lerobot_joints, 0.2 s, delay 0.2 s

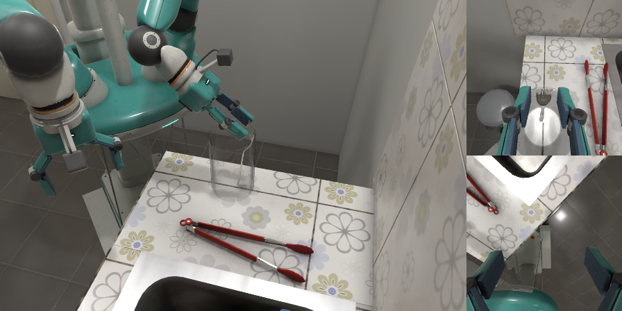R joints -9 42 51 -20 90 9, 590 -204 237, 0 0 -100, 0 -100 0, 96. L joints -34 38 101 -75 70 -61, 560 105 193, 54 54 -65, 70 -71 0, 34. Torso joints 491. Camera 1067 -202 694, -62 35 -70, 50 87 -1
{"right_j1.pos": -8.9, "right_j2.pos": 41.6, "right_j3.pos": 51.5, "right_j4.pos": -19.8, "right_j5.pos": 90.2, "right_j6.pos": 9.4, "right_grip.pos": 100, "left_j1.pos": -33.8, "left_j2.pos": 38.0, "left_j3.pos": 100.6, "left_j4.pos": -74.9, "left_j5.pos": 69.7, "left_j6.pos": -60.6, "left_grip.pos": 36, "t1.pos": 490.8}

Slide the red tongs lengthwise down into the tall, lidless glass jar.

{"right_j1.pos": -9.4, "right_j2.pos": 41.6, "right_j3.pos": 53.7, "right_j4.pos": -19.2, "right_j5.pos": 85.9, "right_j6.pos": 8.6, "right_grip.pos": 100, "left_j1.pos": -35.6, "left_j2.pos": 36.9, "left_j3.pos": 100.3, "left_j4.pos": -73.2, "left_j5.pos": 71.2, "left_j6.pos": -61.6, "left_grip.pos": 35, "t1.pos": 490.9}
